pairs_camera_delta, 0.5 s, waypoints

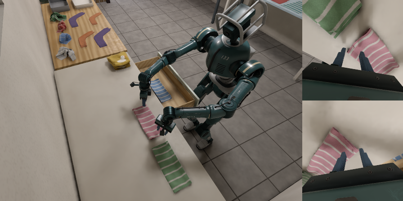R -46 13 1259, -2 74 67, 10 -67 74, 41. L 68 187 1109, -13 57 81, -84 -50 22, 42. Base. Camera 1879, 1 -64 -77

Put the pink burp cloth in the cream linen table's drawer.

R: position x=-2 y=+18 z=+24 rotation rx=+0.4 ry=-0.2 rz=+0.2 | L: position x=-2 y=+21 z=+24
